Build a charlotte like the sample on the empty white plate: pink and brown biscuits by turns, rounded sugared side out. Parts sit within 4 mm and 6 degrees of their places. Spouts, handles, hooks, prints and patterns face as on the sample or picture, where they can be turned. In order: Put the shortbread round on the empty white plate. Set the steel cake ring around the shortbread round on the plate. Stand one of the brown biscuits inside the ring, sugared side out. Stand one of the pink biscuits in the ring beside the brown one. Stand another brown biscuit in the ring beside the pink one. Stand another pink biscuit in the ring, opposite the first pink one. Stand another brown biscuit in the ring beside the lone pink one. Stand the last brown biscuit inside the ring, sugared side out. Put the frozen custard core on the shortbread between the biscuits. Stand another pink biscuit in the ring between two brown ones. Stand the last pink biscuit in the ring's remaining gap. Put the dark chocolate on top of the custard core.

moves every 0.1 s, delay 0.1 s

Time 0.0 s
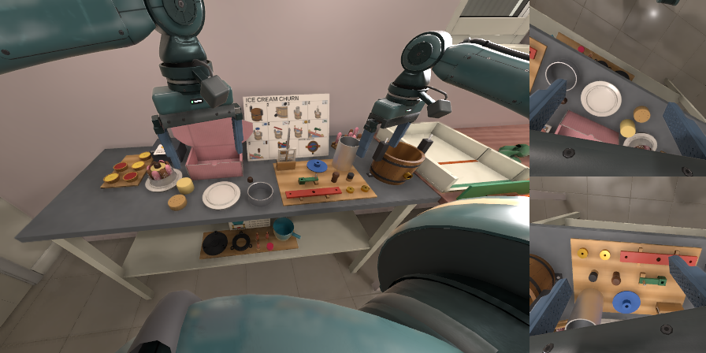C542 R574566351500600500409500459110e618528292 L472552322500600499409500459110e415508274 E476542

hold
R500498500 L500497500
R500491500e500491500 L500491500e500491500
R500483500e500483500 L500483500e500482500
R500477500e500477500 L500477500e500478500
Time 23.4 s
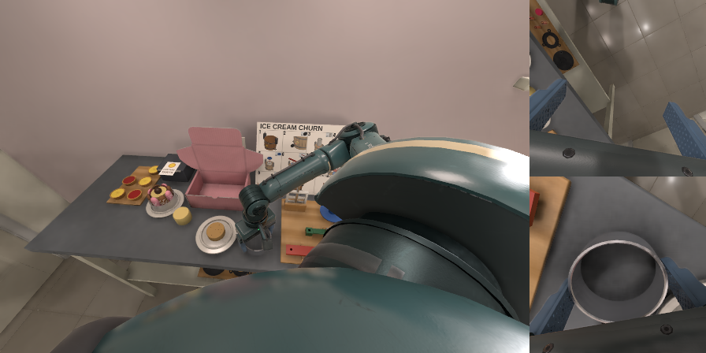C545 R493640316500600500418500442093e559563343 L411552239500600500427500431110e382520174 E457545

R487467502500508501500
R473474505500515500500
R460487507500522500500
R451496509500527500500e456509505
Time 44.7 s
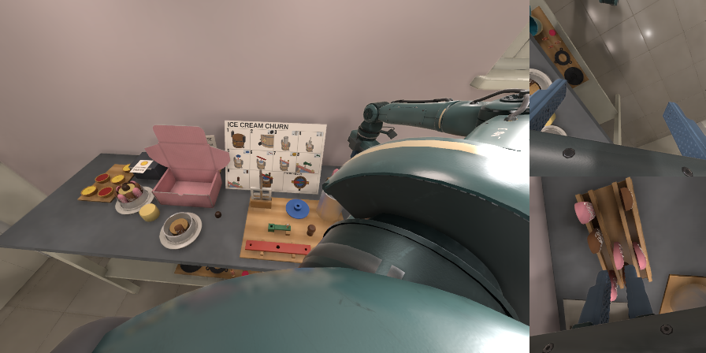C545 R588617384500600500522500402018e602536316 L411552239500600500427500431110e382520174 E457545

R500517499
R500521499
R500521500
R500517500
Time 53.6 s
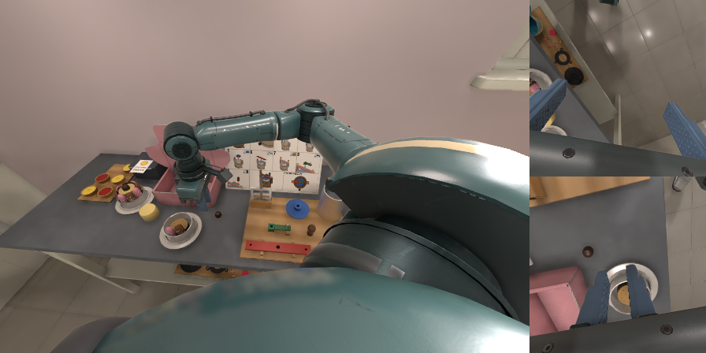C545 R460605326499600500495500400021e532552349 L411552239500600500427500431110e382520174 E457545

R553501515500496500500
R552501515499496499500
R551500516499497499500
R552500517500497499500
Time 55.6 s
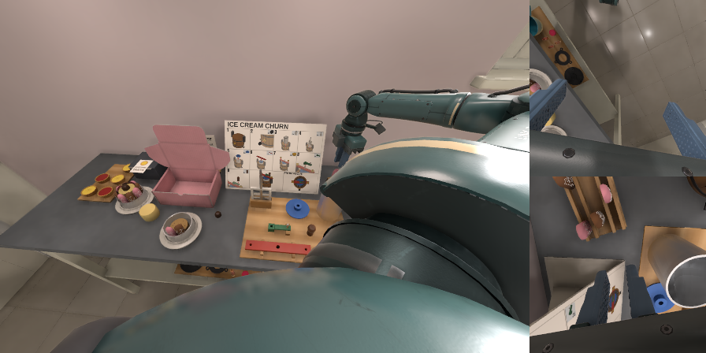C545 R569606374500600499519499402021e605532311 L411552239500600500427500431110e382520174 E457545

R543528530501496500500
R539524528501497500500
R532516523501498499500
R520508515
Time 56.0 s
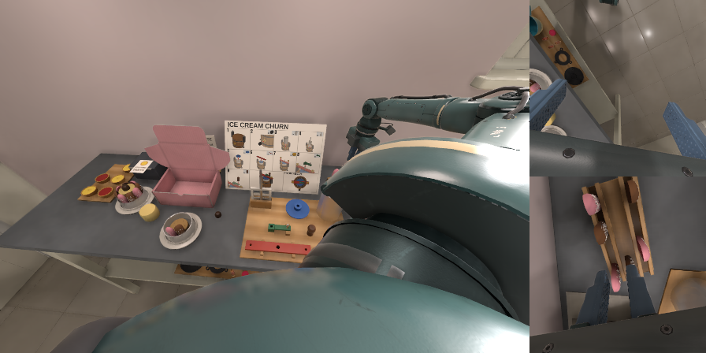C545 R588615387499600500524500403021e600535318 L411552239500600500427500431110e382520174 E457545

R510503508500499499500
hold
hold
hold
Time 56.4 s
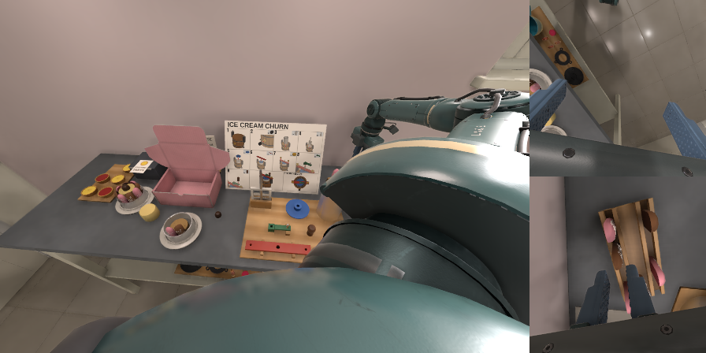C545 R594618392500600500525500403021e598537321 L411552239500600500427500431110e382520174 E457545

hold
R501504500500499500500
R501510499
R500517500
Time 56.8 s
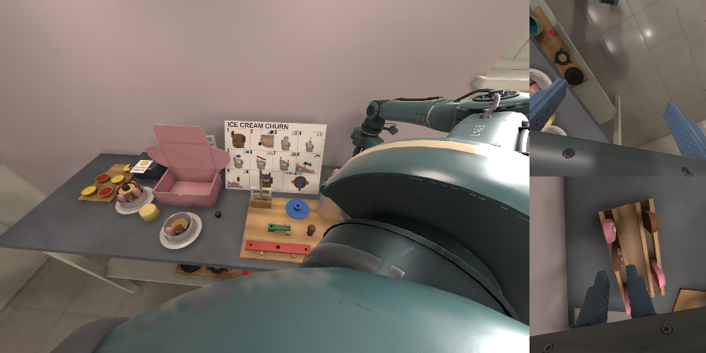C545 R594619392500600500526500403021e598537322 L411552239500600500427500431110e382520174 E457545

R500521500500499500500
R499521500
R500518500
R500512500
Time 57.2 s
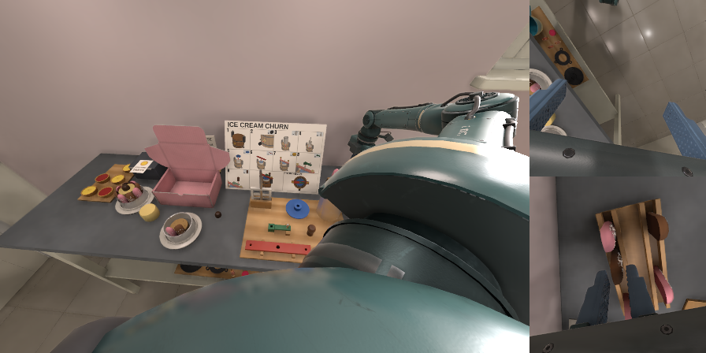C545 R594628391500600500527500404021e595539324 L411552239500600500427500431110e382520174 E457545

R500506500
hold
hold
R500500500500500500488
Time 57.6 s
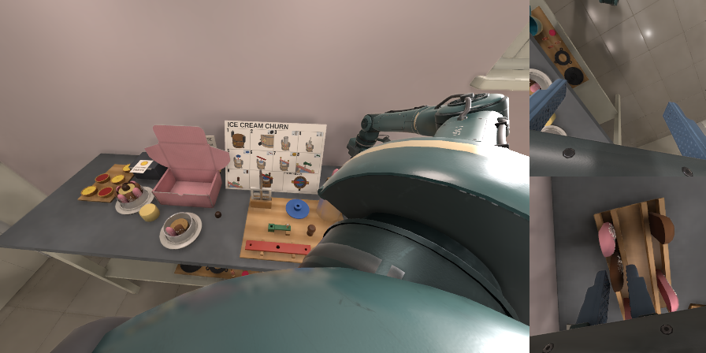C545 R594630391500600500527500404021e594540326 L411552239500600500427500431110e382520174 E457545

hold
hold
hold
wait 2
R500496500
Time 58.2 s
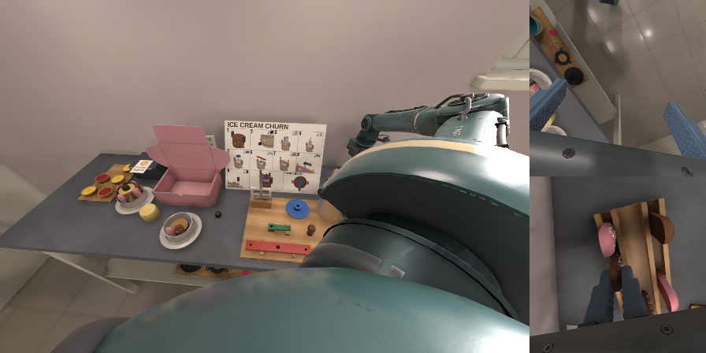C545 R594630391500600500527500404011e594540326 L411552239500600500427500431110e382520174 E457545

R500488500
R499472499
R497456497500501500500
R488445491500503500500
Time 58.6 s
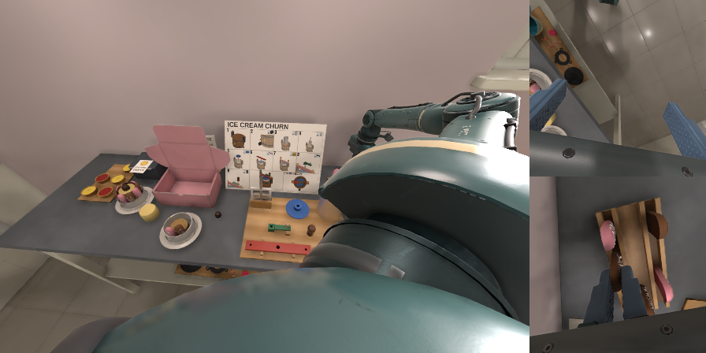C545 R594624391500600500527500404011e596538323 L411552239500600500427500431110e382520174 E457545

R477443485500505501500e517491476
R466455478500507500500e514495479
R457470473500509500500
R453486470500510500500
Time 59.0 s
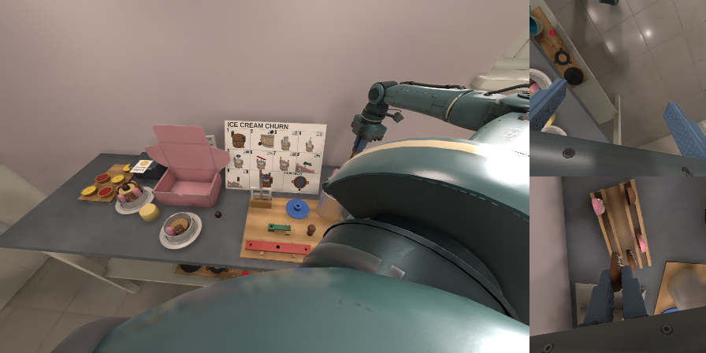C545 R585601385500600501520500402011e603534313 L411552239500600500427500431110e382520174 E457545

R452496470499510500500
R450500470499510501500
R450501470499510501500
R450502471499510501500
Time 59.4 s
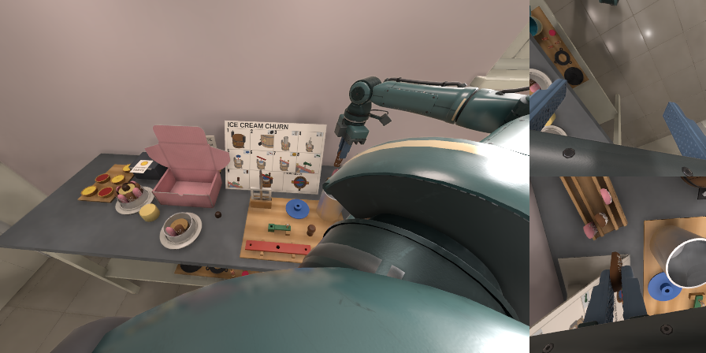C545 R564597372500600501505501400011e605532310 L411552239500600500427500431110e382520174 E457545

R450501472499510501500
R450501473500510500500
R450501474500510500500
R450501475500511501500
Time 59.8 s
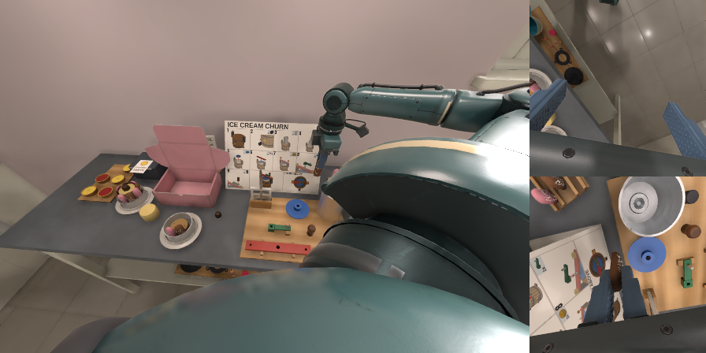C545 R542597360500600501490501400011e602533315 L411552239500600500427500431110e382520174 E457545

R449500475499511501500
R449500477499510500500
R449500478500510500500
R449500479500510501500
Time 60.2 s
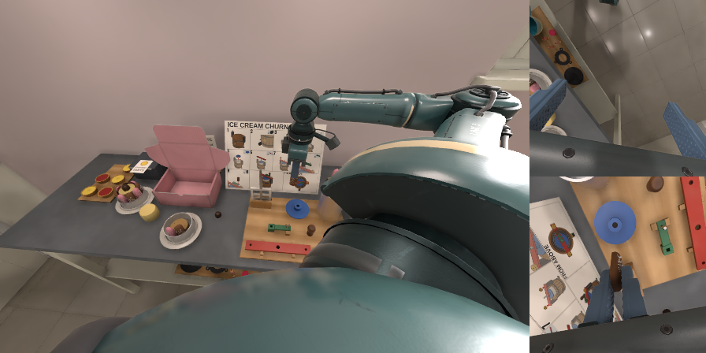C545 R520597349500600500475500403011e592538328 L411552239500600500427500431110e382520174 E457545

R448500481500510501500e456513531
R447500481500510500500e450510530
R447499482500510500500e446511525
R447500483500511501500e446510520
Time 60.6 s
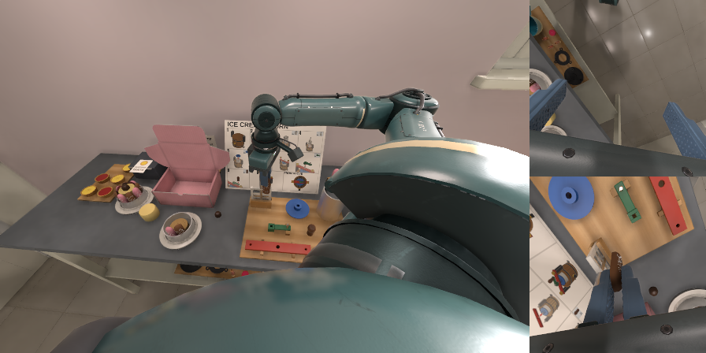C545 R497597340500600500461500408011e572544342 L411551239500600500427500431110e382520174 E457545

R447501484500511501500
R446500485500510500500
R445500486500510500500
R445500486500510501500
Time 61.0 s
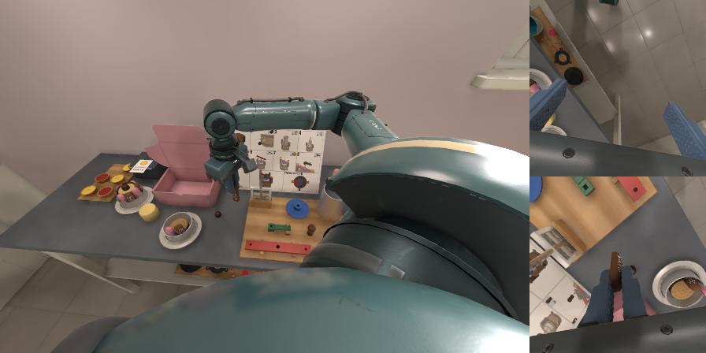C545 R474597333501600500446500416011e546548349 L411551239500600500427500431110e382520174 E457545

R446500487500510501500
R446503489500510501500
R445508489500509501500
R445519490500509501500
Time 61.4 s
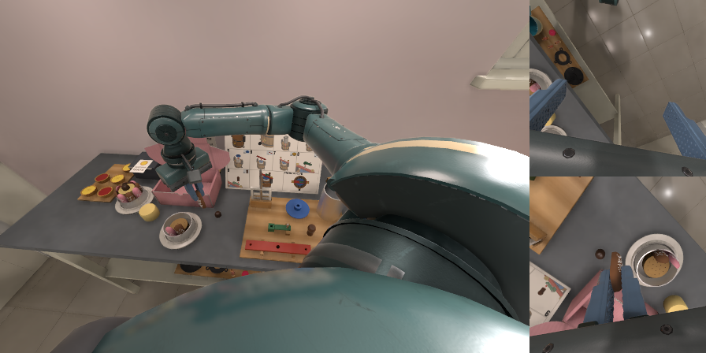C545 R450598327500600500434500425011e521551347 L411551239500600500427500431110e382520174 E457545

R446529490500510500500e451510478
R451527491501509500500e455508476
R459518493501507501500e464504478
R473509496500505501500
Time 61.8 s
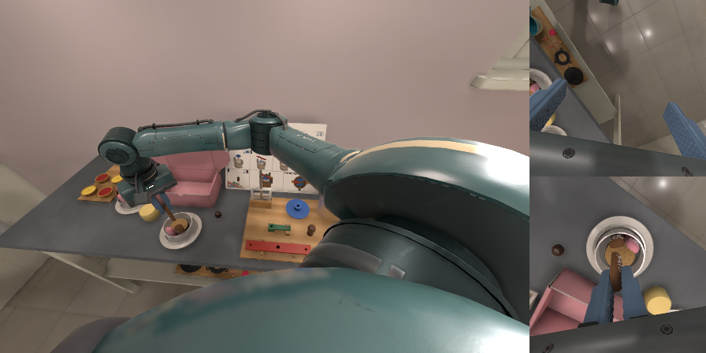C545 R426607322501600500424501435011e499554338 L411552239500600500427500431110e382520174 E457545

R486503499
hold
R499500501
hold
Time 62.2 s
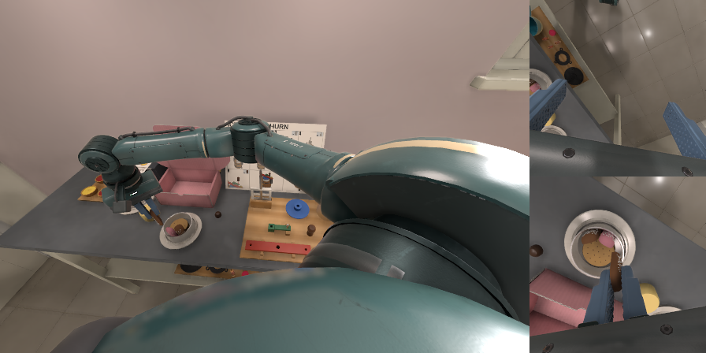C545 R418610321501600500421500439011e492555333 L411552239500600500427500431110e382520174 E457545

hold
R500506500
R500512501500501501500
R500520501
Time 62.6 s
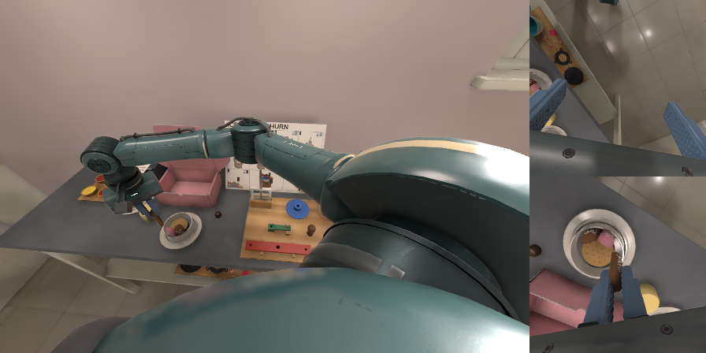C545 R418612321500600500421500439011e492555333 L411552239500600500427500431110e382520174 E457545

R500525501
R500526500
R499522500
R500519500
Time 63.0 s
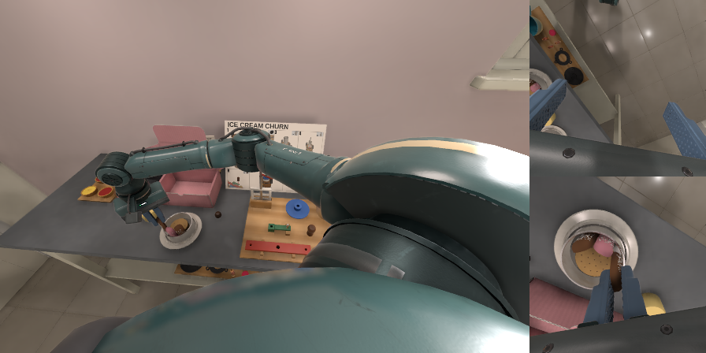C545 R418622322500600500420499439011e493560332 L411552239500600500427500431110e382520174 E457545

R500516500
R500513500
R500509500
R500506500
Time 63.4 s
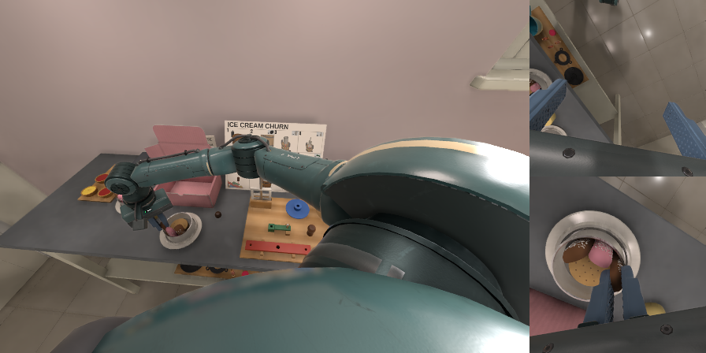C545 R418628322499600500420499439011e492564330 L411552239500600500427500431110e382520174 E457545

R500504500
hold
hold
R500500500500500500507
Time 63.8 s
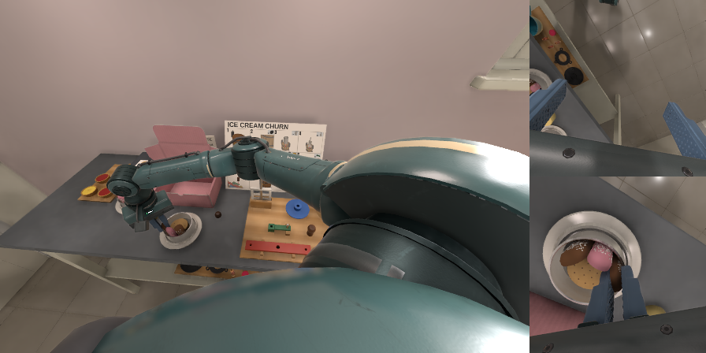C545 R418630322499600500421499439011e492565330 L411552239500600500427500431110e382520174 E457545

hold
hold
hold
hold
R500495500
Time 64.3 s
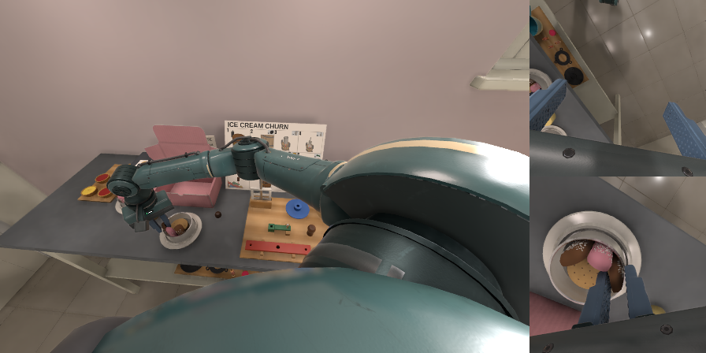C545 R418630322499600500421499439018e492565330 L411552239500600500427500431110e382520174 E457545

R500488500
R502472500500501500500e501484508
R506457501500502499500
R517452504500505500500
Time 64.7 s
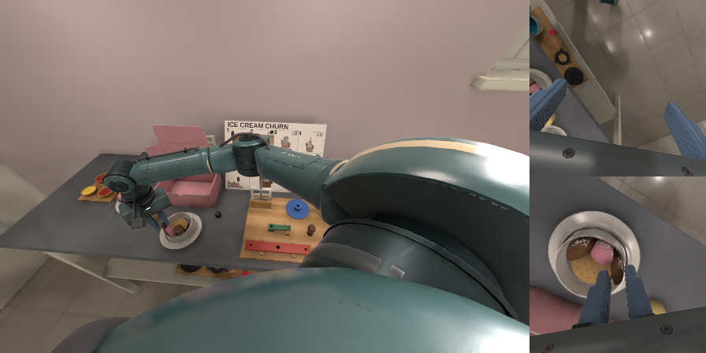C545 R418624322499600500420499440018e493561332 L411552239500600500427500431110e382520174 E457545

R530457506500508500503
R543472508500512500500
R551487509500514500500
R555496510500515499500e552499520
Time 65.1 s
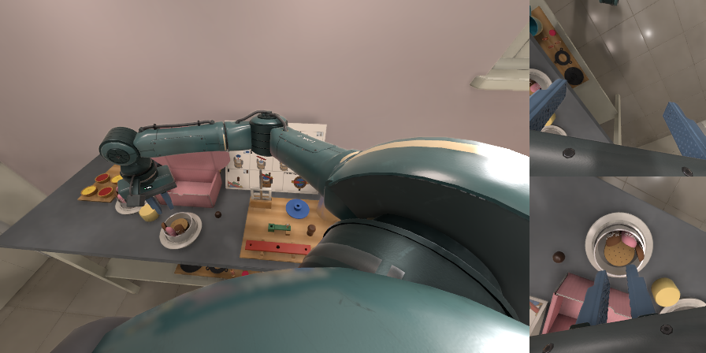C545 R431606324499600500414499450021e504555341 L411552239500600500427500431110e382520174 E457545

R555500511500516499500
R554501512499516499500
R554501512499516499500
R555501512500516499500
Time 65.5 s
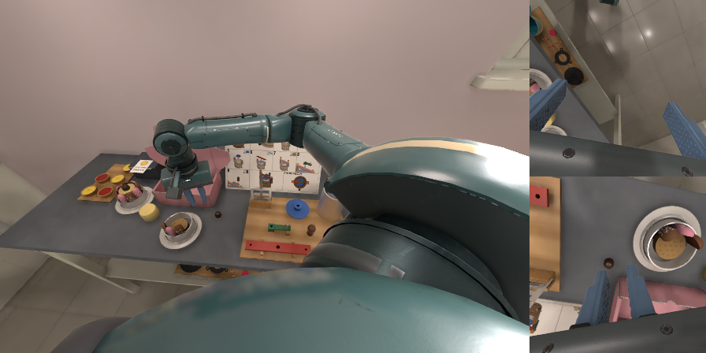C545 R454604329499600500404499471021e527555348 L411552239500600500427500431110e382520174 E457545

R554501513500515500500
R554501514500515500500
R554501514499516499500
R553501515499515499500
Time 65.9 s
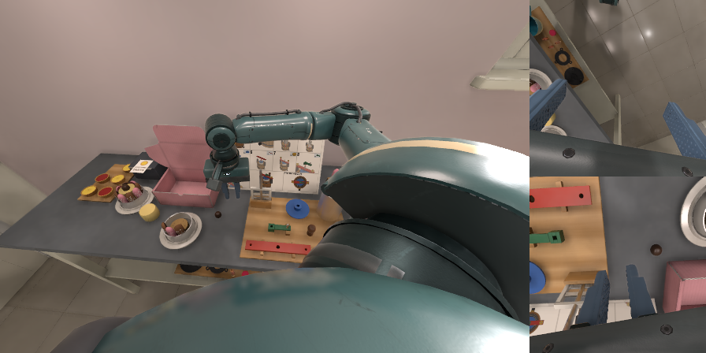C545 R478605334499600501400499494021e552553347 L411552239500600500427500431110e382520174 E457545

R551500516500515500500
R552500517500515500500
R551500517500515500500
R551500518500515499500
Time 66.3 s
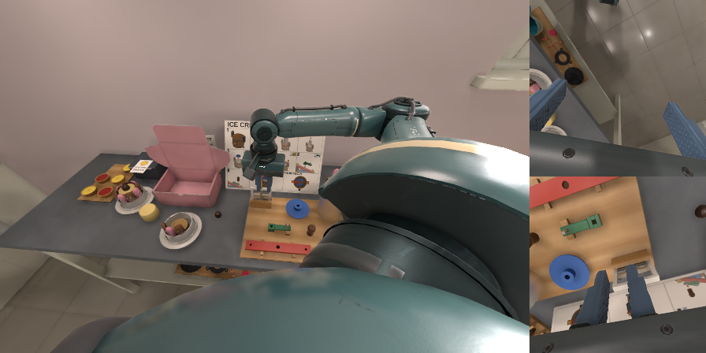C545 R502605341499600500402499518021e577547339 L411552239500600500427500431110e382520174 E457545

R551500519500515499500
R550500521500515500500
R551500522500515500500
R550500522500515500500e523486472
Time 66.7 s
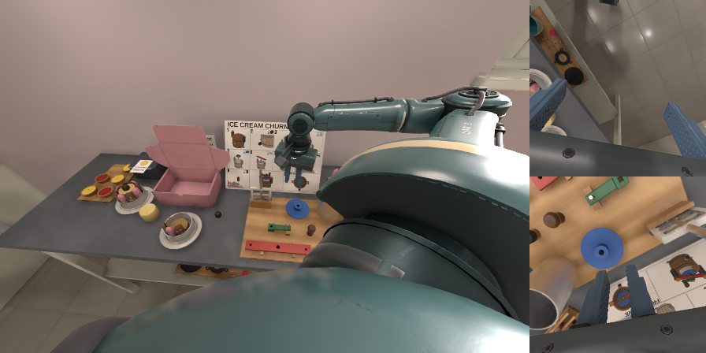C545 R524605350499600500408499540021e594537326 L411552239500600500427500431110e382520174 E457545

R550500523500516499500
R549500524500516499500
R549500524500515500500
R548500525500515500500
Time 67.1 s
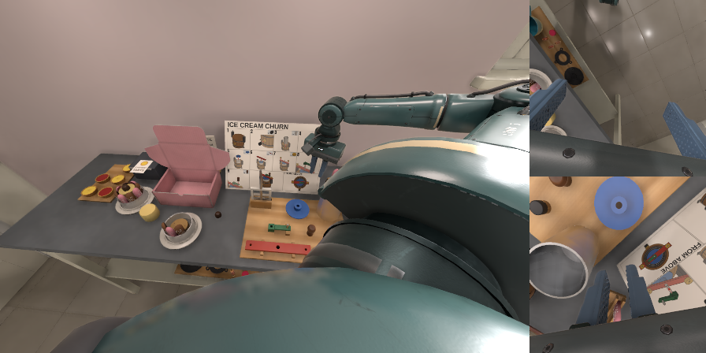C545 R546605360500600500421500561021e602532315 L411552239500600500427500431110e382520174 E457545

R548500525500515499500
R547500526500515500500e503501495
R547500527501515500500
R547504528501515499500
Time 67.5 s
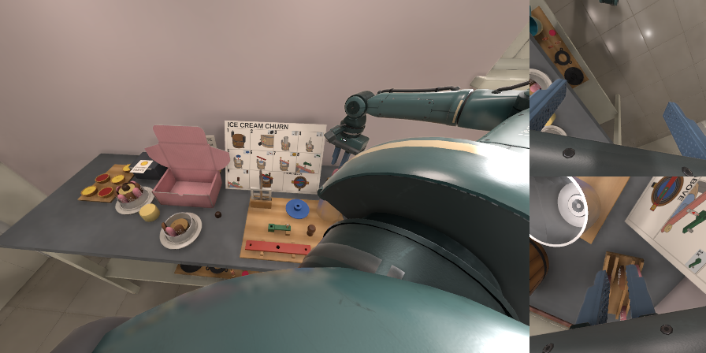C545 R567605371499600500437500578021e605530310 L411552239500600500427500431110e382520174 E457545

R547510528500515499500
R546520529500515500500
R545528529500515500500
R540525526500513499500
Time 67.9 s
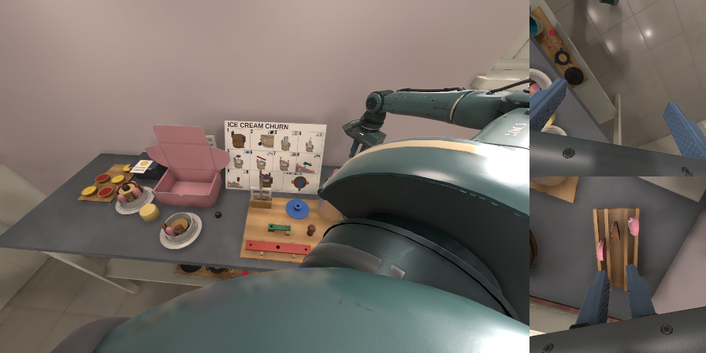C545 R588610384499600500457500590021e603532314 L411552239500600500427500431110e382520174 E457545

R533516521501511499500
R522507514501507500500
R511502507500503500500
R503501503500501499500
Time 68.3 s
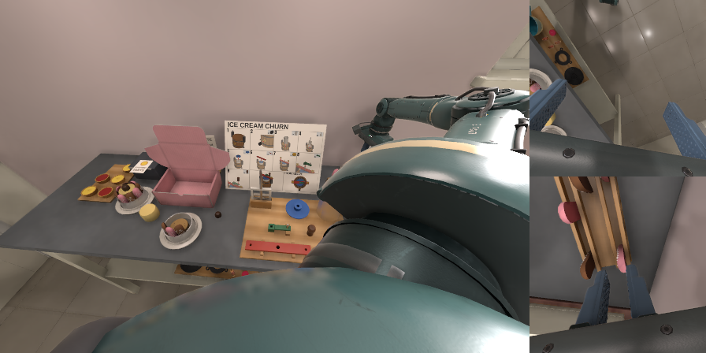C545 R603617393499600500472500596021e596537323 L411552239500600500427500431110e382520174 E457545

hold
hold
hold
R501505500
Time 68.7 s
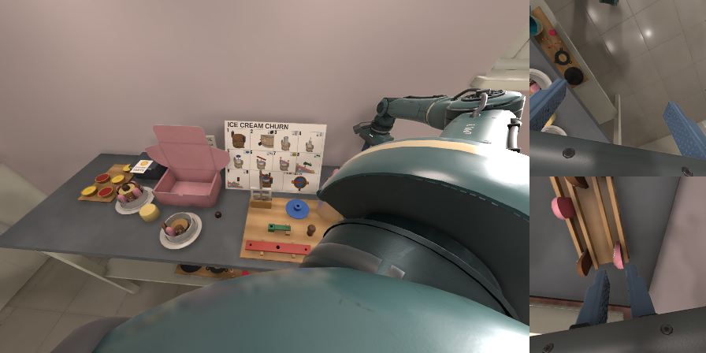C545 R603617394500600500473500596021e596538324 L411552239500600500427500431110e382520174 E457545

R501511500500501500500
R500517500
R500521500
R501521500
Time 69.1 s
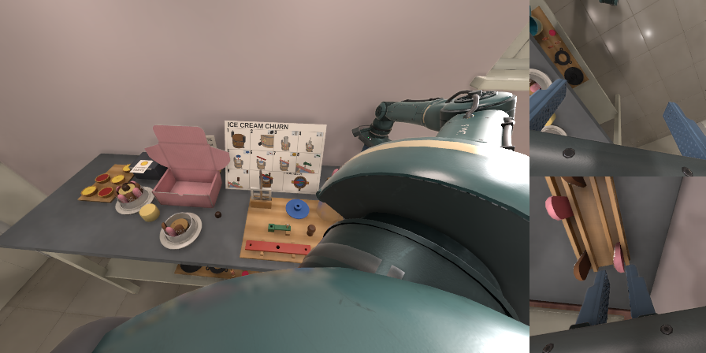C545 R604622394500600500474500597021e594539325 L411552239500600500427500431110e382520174 E457545

R500518500
R500511500
R499506500
hold
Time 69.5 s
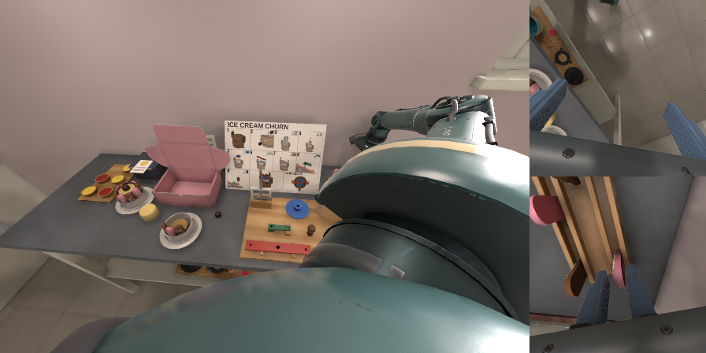C545 R604629394500600500474500597021e592541328 L411552239500600500427500431110e382520174 E457545

R500501500
R500500500500500500488
hold
hold
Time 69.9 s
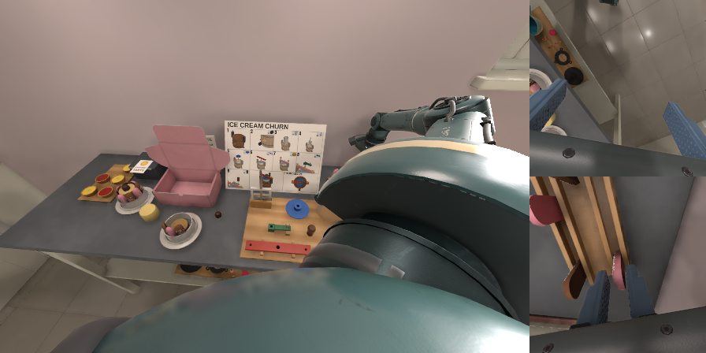C545 R604630394500600500474500597016e592542328 L411552239500600500427500431110e382520174 E457545

hold
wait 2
R501496500
R501489500
R500474499
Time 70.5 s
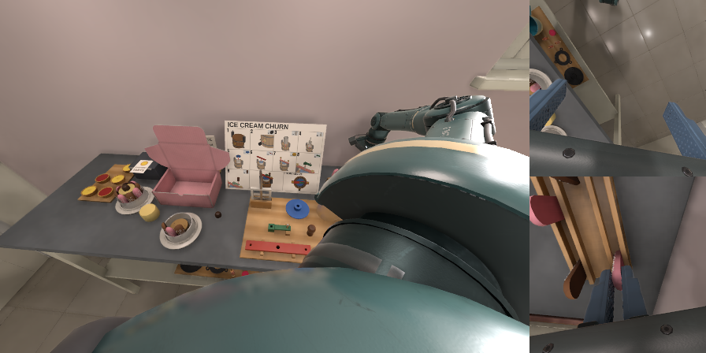C545 R604629394500600500474500597011e592541328 L411552239500600500427500431110e382520174 E457545

R499459499
R495447498500498500500
R488440496500494501500e516490481
R474437492500488501500
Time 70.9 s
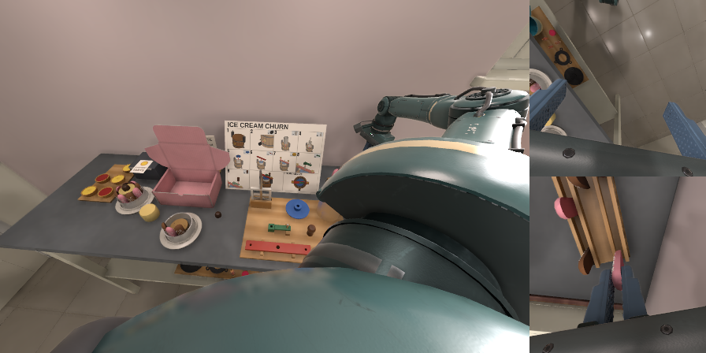C545 R603613394500600500473500596011e597536322 L411552239500600500427500431110e382520174 E457545

R461437487500483500500
R452441484499479500500
R447449483499477500500
R444464483499475500500
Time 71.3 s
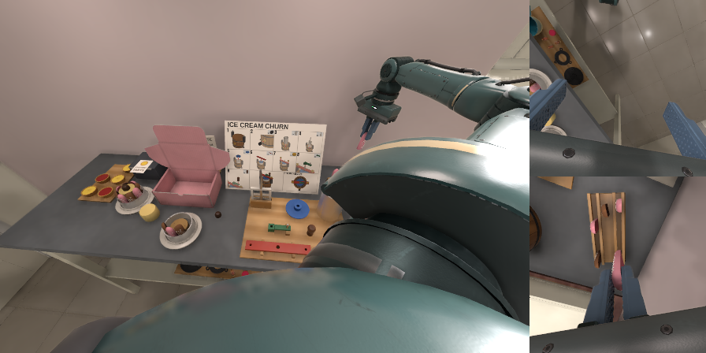C545 R588586389500600501451499587011e602533315 L411552239500600500427500431110e382520174 E457545

R445480483499475500500
R445492483499475501500
R444499483499476501500
R444501482499476501500
